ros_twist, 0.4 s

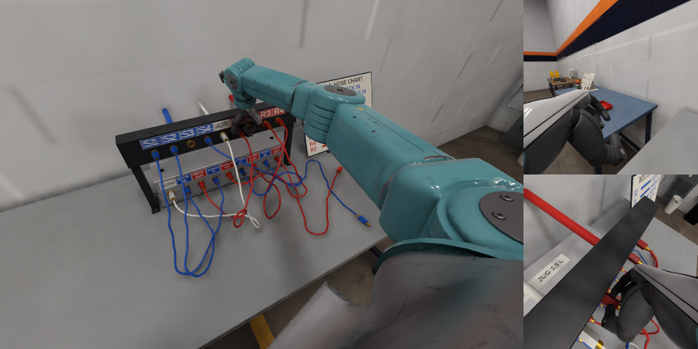R 631 -428 1047, 31 40 -86, -18 -87 -46, 3, tips 14 35 106, 18 59 109, 7 46 62. L 392 475 1064, 68 -21 -71, -52 -81 -26, 17, tips 17 -25 106, 17 -70 107, 6 -44 74. Base. Head -42 42. Camera 102 -56 1450, 55 -50 -67, -67 -74 0

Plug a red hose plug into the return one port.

right_twist: {linear: {x: 0.000, y: -0.001, z: -0.001}, angular: {x: -0.07, y: -0.35, z: -0.20}}
right_gripper: {position: 0.000}
right_thumb: {thumb_x: 0.000, thumb_y: 0.000, thumb_z: 0.000}
right_index: {index_x: 0.000, index_y: 0.000, index_z: 0.000}
right_middle: {middle_x: 0.000, middle_y: 0.000, middle_z: 0.000}
left_twist: {linear: {x: 0.000, y: 0.000, z: 0.000}, angular: {x: 0.00, y: 0.00, z: 0.00}}
left_gripper: {position: 0.017}
left_thumb: {thumb_x: 0.000, thumb_y: 0.000, thumb_z: 0.000}
left_index: {index_x: 0.000, index_y: 0.000, index_z: 0.000}
left_middle: {middle_x: 0.000, middle_y: 0.000, middle_z: 0.000}
cmd_vel: {linear: {x: 0.000, y: 0.000}, angular: {z: 0.000}}
head: {pan: 0.00, tilt: 0.00}
